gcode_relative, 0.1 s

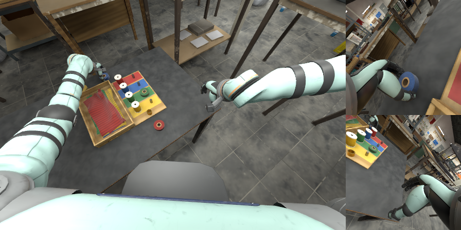R 427 -114 161, 0 0 -100, 95 32 0, 65, tips 13 0 105, 18 78 106, 4 78 106. L 662 449 15, 0 0 -100, -96 -28 0, 44, tips 13 -9 105, 17 -66 105, 3 -65 105. Base. Camera 142 4 582, 44 3 -90, 5 -100 -1

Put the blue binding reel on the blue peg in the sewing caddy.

T1 G91 G1 X0.0 Y0.0 Z0.0 A0.0 B0.0 C0.0 S65.0
T2 G91 G1 X-0.2 Y-0.2 Z1.3 A0.0 B0.0 C0.0 S29.5
